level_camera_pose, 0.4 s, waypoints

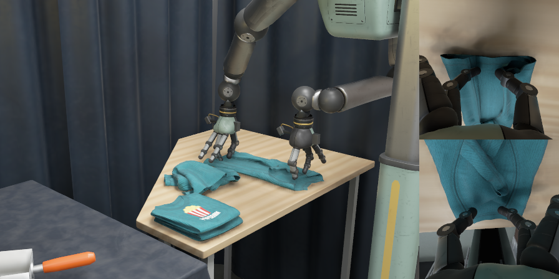R 293 565 1546, 2 100 2, 66 -3 75, 38, tips 0 -32 147, 23 102 129, 0 24 147, -23 102 129. L 62 585 1749, -3 100 -3, 68 5 73, 25, tips 0 20 143, 23 -103 129, 0 -23 147, -23 -101 131. Base. Camera 1353, 0 29 96, 100 -1 0
R573641636502600502566497575038t500500500i500500500m500500500r500500500 L516646687497600497568505573025t500500500i500500500m500500500r500500500 B500500500

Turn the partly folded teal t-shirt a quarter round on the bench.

R572636638500600500557500582032t500507499 L515643686498600497565503576040t500511502m500498500r500497497
